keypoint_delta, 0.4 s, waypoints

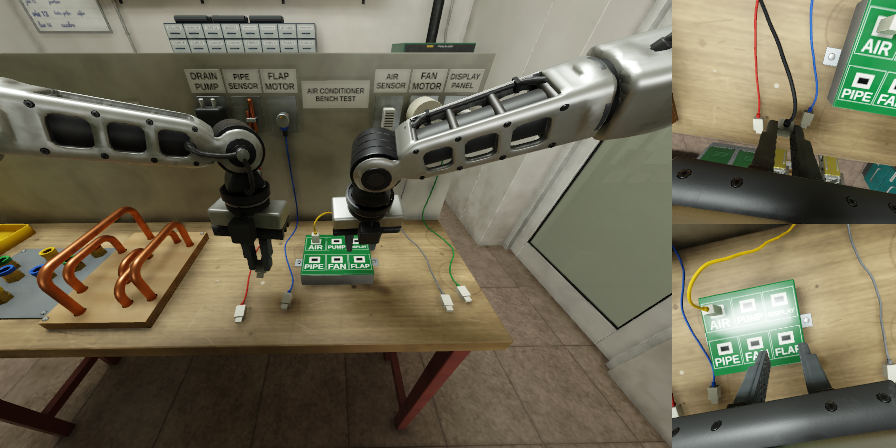R 49 308 328, 0 95 30, 100 -2 6, 35. L -140 310 282, -4 100 -8, 100 3 -6, 17. Base. Head -2 38. Camera 1286, 0 62 79, 100 0 0

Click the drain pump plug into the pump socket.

R587500533502511397511510401 L571506487489485604522487600 B500500500
